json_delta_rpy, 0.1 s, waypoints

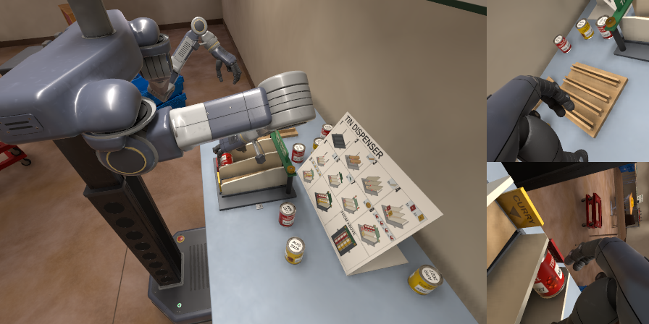R 289 99 108, 4 54 -84, -100 3 -3, 81, tips 15 -1 125, 23 95 126, 6 95 125, -10 41 65, -21 39 59. L 333 439 244, 0 0 -100, -87 50 0, 52, tips 15 -13 124, 24 -80 125, 6 -80 125, -10 -40 66, -21 -39 60. Base. Camera 247 -596 720, 9 71 -69, 98 -17 -5

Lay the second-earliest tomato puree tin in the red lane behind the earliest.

{"right": {"position": {"x": 12.0, "y": -23.9, "z": 44.4}, "rotation": {"roll": -5.2, "pitch": 9.8, "yaw": -9.9}, "grip": 0.85, "thumb": {"thumb_x": 0.0, "thumb_y": -0.6, "thumb_z": 0.0}, "index": {"index_x": 0.9, "index_y": -0.1, "index_z": -0.2}, "middle": {"middle_x": -0.1, "middle_y": 0.2, "middle_z": 0.0}, "ring": {"ring_x": 0.0, "ring_y": -0.8, "ring_z": 0.3}, "little": {"little_x": 0.6, "little_y": 0.0, "little_z": -0.7}}, "left": {"position": {"x": -0.5, "y": -0.4, "z": 0.1}, "index": {"index_x": 0.0, "index_y": -0.1, "index_z": 0.0}, "middle": {"middle_x": -0.1, "middle_y": -0.4, "middle_z": -0.1}, "ring": {"ring_x": -0.1, "ring_y": -0.3, "ring_z": -0.3}, "little": {"little_x": 0.3, "little_y": 0.0, "little_z": 0.1}}, "base": {"forward": 0.1, "left": 0.0, "turn_left": 0.0}}
